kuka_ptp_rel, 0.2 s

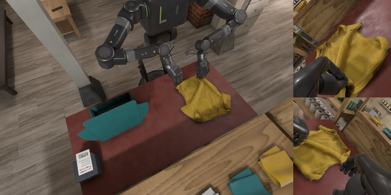R joints 80 52 -95 133 41 -69 70, 383 -126 151, 0 0 -100, 94 34 0, 47, tips 15 16 124, 21 78 125, 4 77 126, -13 78 122, -27 81 109. L joints 61 41 -95 122 21 -71 77, 383 88 40, 0 0 -100, -96 27 0, 0, tips 14 -45 124, 22 -51 126, 4 -53 126, -13 -47 122, -28 -49 109. Torso joints 339. Base. Camera 822 -502 932, -45 18 -88, 44 89 -5

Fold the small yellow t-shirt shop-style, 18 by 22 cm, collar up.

R: GRIP(46.8)
L: PTP_REL {A1 -0.66, A2 -2.10, A3 0.02, A4 -1.27, A5 -0.66, A6 -0.74, A7 0.49}
L: GRIP(0.2)
